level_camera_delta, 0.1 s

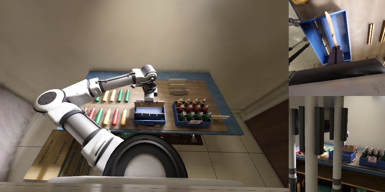R 30 519 351, 5 100 0, 3 0 100, 2. Base. Camera 1447, 0 79 61, 100 0 0

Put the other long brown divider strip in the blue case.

R500503500500500502498 B500500500
